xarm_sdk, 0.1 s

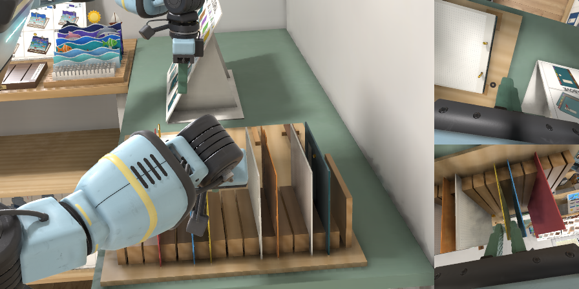R 466 -184 140, 0 79 -61, -100 0 0, 14. L 435 379 119, -9 0 -100, 0 100 0, 0. Base. Camera 446 -1199 628, 4 92 -38, 100 -6 -5
right.set_servo_cartesian([465.7, -184.3, 139.7, 179.6, 52.1, -90.5])
right.set_gripper_position(111)
left.set_servo_cartesian([435.3, 379.3, 118.6, -179.8, -5.2, 179.9])
left.set_gripper_position(0)
base.move(0.0, 0.0, 0.0)

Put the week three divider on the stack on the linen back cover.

right.set_gripper_position(3)
left.set_servo_cartesian([435.2, 379.0, 118.7, -179.8, -5.1, 179.9])
left.set_gripper_position(2)
base.move(0.0, -0.1, 0.0)
